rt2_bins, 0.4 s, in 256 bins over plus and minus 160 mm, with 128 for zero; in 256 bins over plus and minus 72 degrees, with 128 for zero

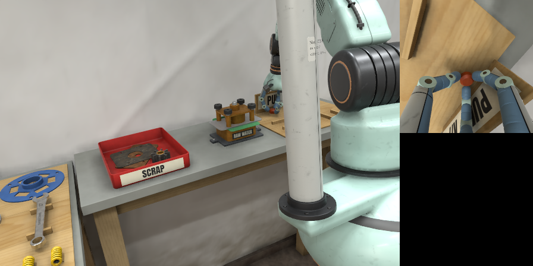R 518 -186 20, 17 1 -99, 99 -1 17, 25, tips 0 -20 146, 18 10 146, -18 10 147. Base. Camera -411 515 408, 86 -35 -38, -41 -91 -9

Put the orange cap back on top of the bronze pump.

0 122 128 128 128 128 128 210 128 128 128 128 128 128 128 128 128 128 128 128
